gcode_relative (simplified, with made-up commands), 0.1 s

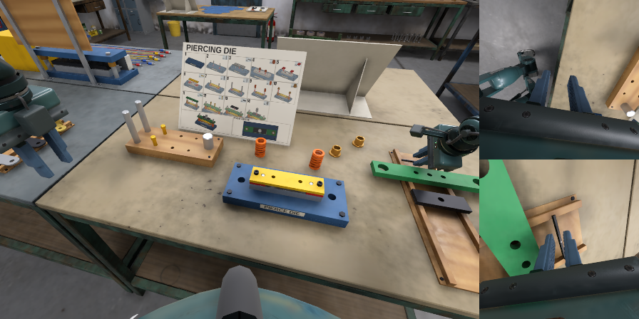R 585 -535 40, 49 -12 -86, 84 -21 50, 15. L 391 331 212, -1 1 -100, 96 -27 -1, 30. Base. Head 0 43. Camera 112 0 482, 73 0 -68, 0 -100 0

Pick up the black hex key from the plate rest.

T1 G91 G1 X2.4 Y-0.5 Z-4.9
